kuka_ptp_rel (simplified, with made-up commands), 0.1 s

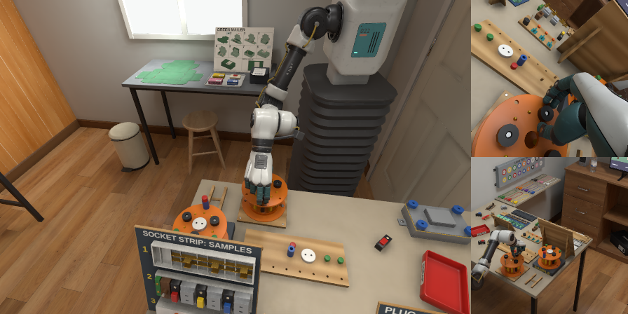R joints 11 26 108 20 -80 13, 487 -360 111, -1 -1 -100, 100 -10 -1, 32, tips 15 24 124, 24 70 125, 6 70 125, -10 41 63, -22 40 56. Torso joints 387. Base. Camera 978 -398 685, -76 -6 -65, -5 100 -4

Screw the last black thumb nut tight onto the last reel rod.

PTP_REL {A1 1.31, A2 3.02, A3 -2.30, A4 9.94, A5 0.26, A6 -10.99}
GRIP(32.2)
SET_ring({ring_x 0.0, ring_y -0.7, ring_z 0.9})
SET_little({little_x -0.2, little_y 0.1, little_z 1.6})
